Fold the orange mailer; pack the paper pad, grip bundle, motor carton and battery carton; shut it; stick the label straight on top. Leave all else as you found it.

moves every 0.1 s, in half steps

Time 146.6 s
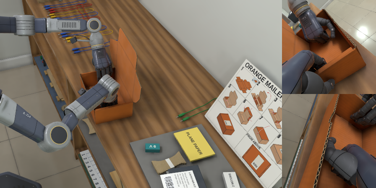C541 R474781548502599483488517598000t555591568i521542563m503544567r490538558l480538554e438731466 L465770594500600500465500593003t515458622i521439624m504439623r488437620l472438609e383716615

R497424499m502498497
R497418499m502496498 L496500498
R499420498m501495499e524462504 Li499519492r500503499l500501500
R493432507504500502500
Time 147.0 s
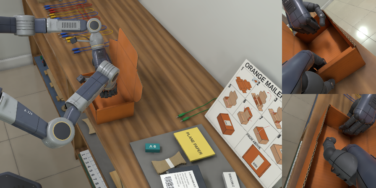C541 R474765548503598482488518598000t555591568i521542563m505542564r490538558l480538554e442725466 L465770594500600500464500593003t516458622i521439625m505439624r488438621l473439609e383716615

R470460531517498504500
R449484554529496505500
R442492561535494506500
R445494562535494506500
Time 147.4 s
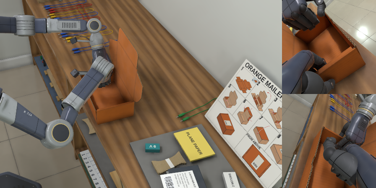C541 R465759558499600501485499599000t555591568i521542563m505540564r490538558l480538554e439729466 L465770594500600500465500593003t515458622i521440625m505439624r488439621l472439609e383716615

R445494562535494506500e472536508
R445494562535496506500e472534508
R446498563532496505500 Lm500510495r500503499
R450504566525496503500
